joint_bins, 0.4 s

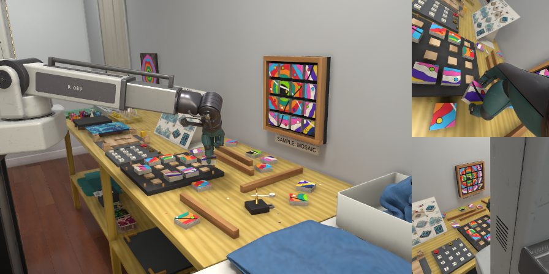R joints 20 80 135 37 -85 -100, 631 -101 894, -1 0 -100, 27 96 -1, 46, tips 15 15 122, 24 76 123, 7 76 123, -8 29 65, -17 31 57. Torso joints 704. Base. Camera 367 -1246 1289, 21 94 -26, 97 -23 -4

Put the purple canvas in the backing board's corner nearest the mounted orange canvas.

113 129 141 121 103 95 85 128 128 128 128 128 128 128 128 128 128 128 128 128 128 128 128 128 128 128
